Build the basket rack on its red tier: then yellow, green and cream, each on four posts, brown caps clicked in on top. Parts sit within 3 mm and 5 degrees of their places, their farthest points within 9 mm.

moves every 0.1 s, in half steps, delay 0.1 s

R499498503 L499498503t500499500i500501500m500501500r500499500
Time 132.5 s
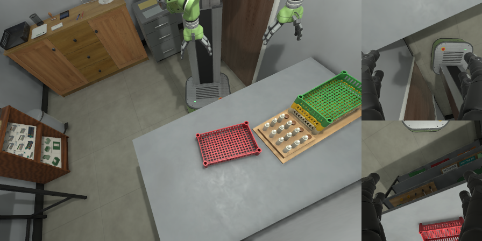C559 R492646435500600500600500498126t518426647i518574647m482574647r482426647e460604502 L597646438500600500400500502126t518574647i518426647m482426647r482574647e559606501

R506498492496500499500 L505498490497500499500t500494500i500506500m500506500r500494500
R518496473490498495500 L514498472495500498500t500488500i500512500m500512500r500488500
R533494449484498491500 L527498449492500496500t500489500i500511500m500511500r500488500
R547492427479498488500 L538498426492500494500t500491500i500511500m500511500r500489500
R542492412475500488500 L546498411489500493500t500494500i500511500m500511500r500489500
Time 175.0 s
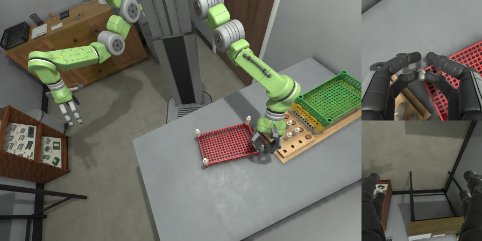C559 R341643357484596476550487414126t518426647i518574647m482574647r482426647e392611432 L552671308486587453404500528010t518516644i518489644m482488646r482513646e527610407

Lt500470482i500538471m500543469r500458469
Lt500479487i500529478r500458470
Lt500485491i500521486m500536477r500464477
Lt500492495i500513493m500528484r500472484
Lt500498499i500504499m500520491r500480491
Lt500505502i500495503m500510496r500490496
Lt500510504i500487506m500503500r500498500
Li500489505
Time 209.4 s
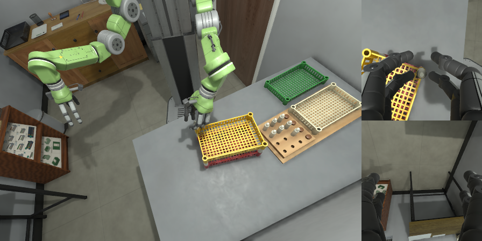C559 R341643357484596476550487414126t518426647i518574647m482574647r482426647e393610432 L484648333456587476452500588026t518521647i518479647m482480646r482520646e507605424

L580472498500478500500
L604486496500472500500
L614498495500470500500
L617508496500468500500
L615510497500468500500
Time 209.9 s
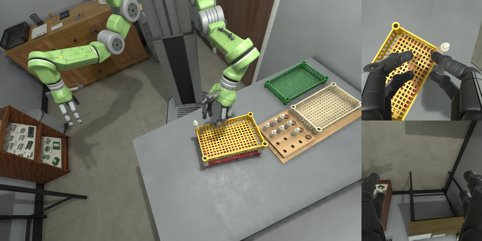C559 R341643357484596476550487414126t518426647i518574647m482574647r482426647e393610432 L507643332462587468435499576026t518521647i518479647m482479646r482521646e512603426

L614514495499468498500
L614516495499468498500
L613520495499468498500
L611522498499468498500
L611526496499468498500
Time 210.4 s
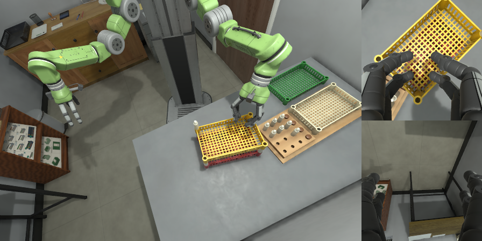C559 R341643357484596476550487414126t518426647i518574647m482574647r482426647e393610432 L533647330471587459418499557026t518521647i518479647m482479646r482521646e519603425

L611528496499470498500
L611530496499470498500
L609532497499470498500
L609536497499468498500
L606538495499470498500
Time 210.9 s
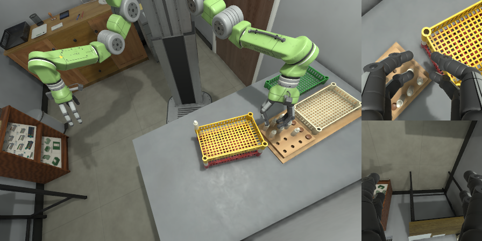C559 R341643357484596476550487414126t518426647i518574647m482574647r482426647e393610432 L562654329483587453406499533026t518521647i518479647m482479646r482521646e528604421

L604542496499470498500
L600542496499472498500
L586542498499476498500
L569538498499480498500
L544534500499486498500
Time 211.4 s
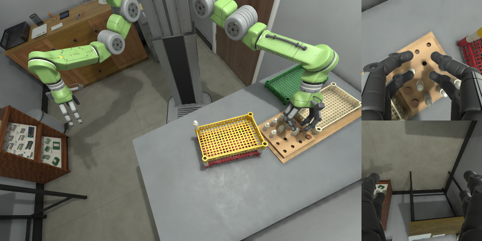C559 R341643357484596476550487414126t518426647i518574647m482574647r482426647e393610432 L588665328494587451400499509026t518521647i518479647m482479646r482521646e540603415

L523524499499492498500
L506514500
hold
hold
hold
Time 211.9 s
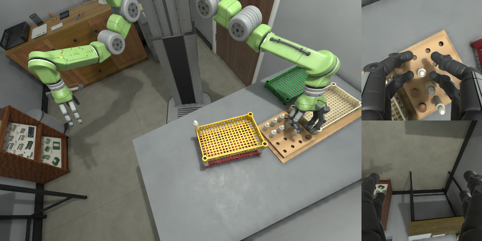C559 R341643357483596476550487414126t518426647i518574647m482574647r482426647e393610432 L595671328498587450400499503026t518521647i518479647m482479646r482521646e543604413

hold
hold
L498498501
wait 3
L496514501t500495500i500505500m500505500r500495500
L496530501499498498500
L497534503t500495500i500506500m500505500
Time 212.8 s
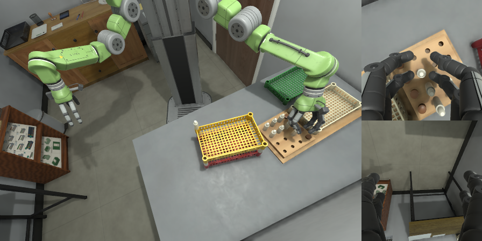C559 R341643357483596476550487414126t518426647i518574647m482574647r482426647e393610432 L595672327498587450400499503024t518520647i518480647m482480646r482520646e543604413

L499524503t500495500i500506500m500505500r500495500
L501512502t500495500m500505500r500495500
Lt500496499i500506498m500505499r500495499
Lt500488495i500518492m500517493r500483493
L499498503t501500500i500501500m500501500r500498500
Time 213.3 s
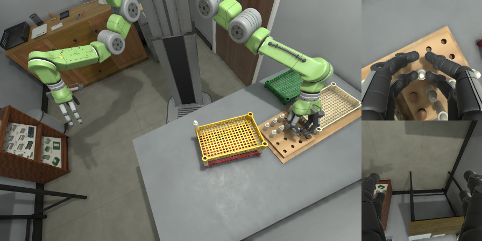C559 R341643357483596476550487414126t518426647i518574647m482574647r482426647e393610432 L595678327499587450400500502005t518511646i518490646m482487646r482513646e543605413

Lt500503501i500495502m500501500
L498494501
L498480501r500498500
L496460501m500502500
L489440499r500497499
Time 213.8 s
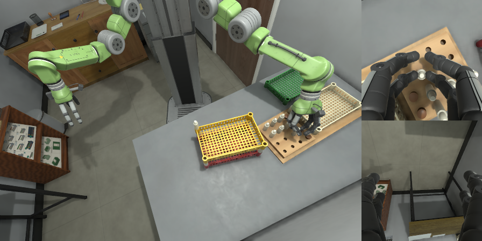C559 R341643357483596476550487414126t518426647i518574647m482574647r482426647e393610432 L595675327499587450400500502007t518512646i518488646m482487647r482514647e543605413

L478428497r500496499
L456420490m500503499
L435418484
L419424479
L409432476r500496498
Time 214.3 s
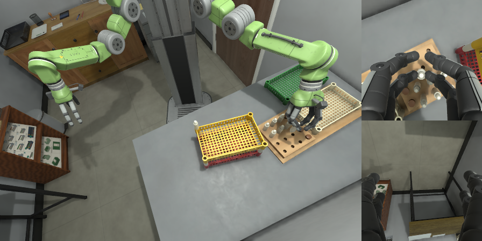C559 R341643357483596476550487414126t518426647i518574647m482574647r482426647e393610432 L585657325500587450400501502007t518512646i518488646m482487647r482513647e537602415

L404440473m500504498
L404444473
L402450474
L400454473m500505498r500496498
L398460474
